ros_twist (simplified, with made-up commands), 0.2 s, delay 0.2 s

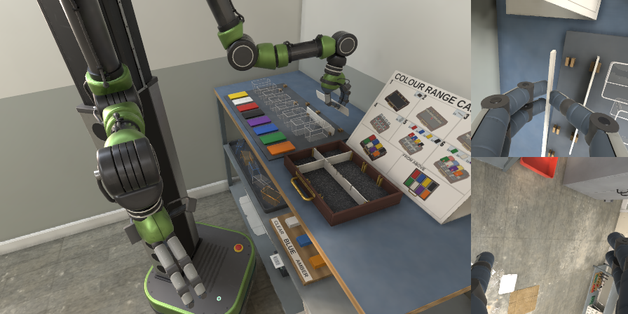R 294 -426 174, 46 -31 -83, 69 -46 56, 126, tips 0 -75 146, 12 74 147, -12 74 147. L 531 417 121, 31 25 -92, -71 -58 -40, 0, tips 0 7 145, 12 -8 147, -12 -8 147. Base. Camera 513 -628 643, -31 73 -60, 94 33 -9

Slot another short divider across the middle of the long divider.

right_twist: {linear: {x: 0.000, y: 0.000, z: 0.000}, angular: {x: 0.00, y: 0.00, z: 0.00}}
right_gripper: {position: 0.126}
right_thumb: {thumb_x: 0.000, thumb_y: 0.000, thumb_z: 0.000}
right_index: {index_x: 0.000, index_y: 0.000, index_z: 0.000}
right_middle: {middle_x: 0.000, middle_y: 0.000, middle_z: 0.000}
left_twist: {linear: {x: -0.002, y: -0.152, z: 0.018}, angular: {x: -0.09, y: 0.08, z: 0.68}}
left_gripper: {position: 0.000}
left_thumb: {thumb_x: 0.000, thumb_y: 0.000, thumb_z: 0.000}
left_index: {index_x: 0.000, index_y: 0.000, index_z: 0.000}
left_middle: {middle_x: 0.000, middle_y: 0.000, middle_z: 0.000}
cmd_vel: {linear: {x: 0.000, y: 0.000}, angular: {z: 0.00}}
